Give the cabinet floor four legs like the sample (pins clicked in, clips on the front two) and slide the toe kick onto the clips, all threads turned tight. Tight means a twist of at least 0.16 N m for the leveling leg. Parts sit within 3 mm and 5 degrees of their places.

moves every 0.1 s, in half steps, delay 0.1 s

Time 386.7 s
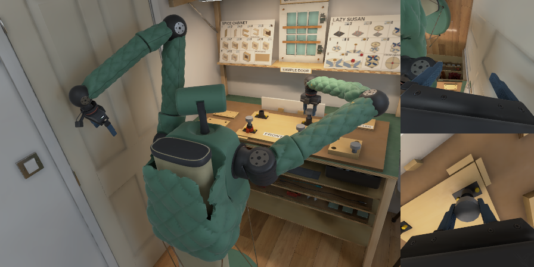C531 R642722633500600500557500418048e658647510 L367645523507594534420485558110e458555573

R498502499500612500500
R498502499502614499500
R499502498502614499500e491482511
R499502498500612500500
R499502498500614500500
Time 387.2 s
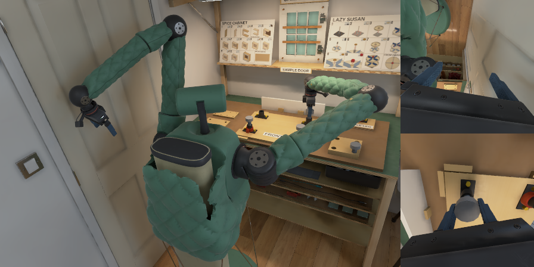C531 R642722633500600500453500412048e655640510 L368645523507594534420485558110e459555572

R498502499500610500500e490482514
R498502499500584500500
R498502499500538500500
R498502499500510500500
hold
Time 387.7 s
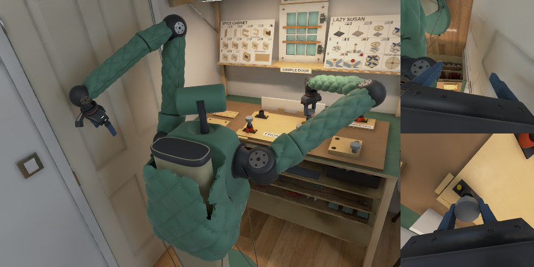C531 R642722633500600501409500460048e654636511 L368645523507594534420485558110e458555572

hold
R498496499
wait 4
R496496499500500500512
hold
hold
